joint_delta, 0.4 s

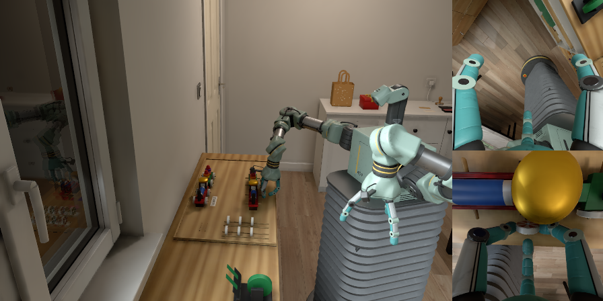R joints 99 68 -115 129 -132 87 -5, 392 -338 819, 13 -4 -99, -73 -67 -7, 31, tips 0 -28 146, 22 15 146, -14 8 143. L joints 148 66 -117 105 -116 142 -48, 364 398 1131, 0 0 -100, 85 -52 0, 142, tips 0 82 147, 71 -41 147, -71 -41 147. Torso joints 294. Base. Camera 965 1106 1697, -23 -89 -39, -97 25 0

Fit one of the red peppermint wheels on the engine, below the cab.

R488499499499492490507491t500502499i499494499m493504502 L501501500501500501500500 B500500500
